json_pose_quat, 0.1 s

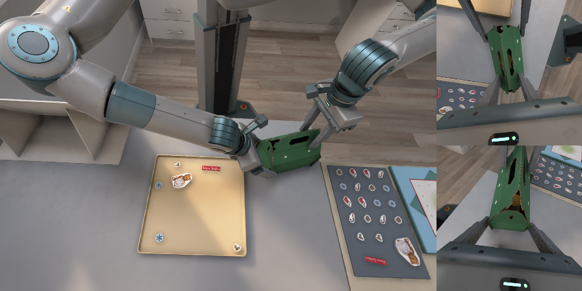R 535 -156 54, 10 61 -79, 99 -16 0, 112. L 554 -31 136, 0 0 -100, -99 16 0, 51. Base. Camera 726 -437 644, -43 24 -87, 42 91 4
{"right": {"position": [0.535, -0.156, 0.054], "rotation": [0.212, -0.721, -0.610, -0.249], "gripper": 0.112}, "left": {"position": [0.554, -0.031, 0.136], "rotation": [0.001, -0.647, 0.762, -0.001], "gripper": 0.051}, "base": [0.000, 0.000, 0.000]}

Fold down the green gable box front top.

{"right": {"rotation": [0.213, -0.721, -0.611, -0.249], "gripper": 0.110}, "left": {"position": [0.554, -0.032, 0.129], "rotation": [0.000, -0.647, 0.762, 0.000], "gripper": 0.041}}
